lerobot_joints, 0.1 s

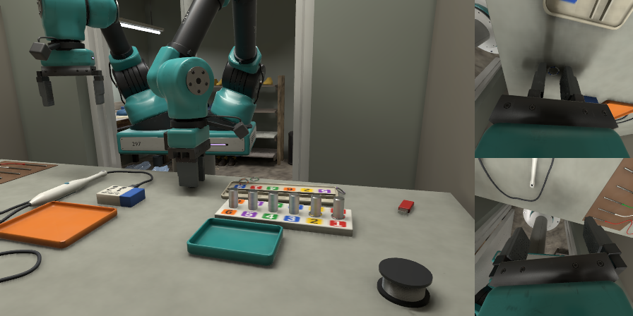R joints -22 34 112 -26 46 24, 566 -100 172, 0 0 -100, 31 -95 0, 94. L joints -8 48 107 -37 34 126, 629 174 20, 0 0 -100, 100 -8 0, 27. Camera 1236 352 217, -96 -14 -25, -14 99 -2
{"right_j1.pos": -22.2, "right_j2.pos": 33.5, "right_j3.pos": 111.6, "right_j4.pos": -26.3, "right_j5.pos": 45.7, "right_j6.pos": 24.4, "right_grip.pos": 100, "left_j1.pos": -8.4, "left_j2.pos": 47.6, "left_j3.pos": 106.9, "left_j4.pos": -37.0, "left_j5.pos": 34.4, "left_j6.pos": 126.0, "left_grip.pos": 29}

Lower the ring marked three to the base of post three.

{"right_j1.pos": -22.2, "right_j2.pos": 33.5, "right_j3.pos": 111.7, "right_j4.pos": -26.3, "right_j5.pos": 45.7, "right_j6.pos": 24.4, "right_grip.pos": 100, "left_j1.pos": -8.2, "left_j2.pos": 48.2, "left_j3.pos": 107.0, "left_j4.pos": -37.8, "left_j5.pos": 33.8, "left_j6.pos": 126.7, "left_grip.pos": 29}
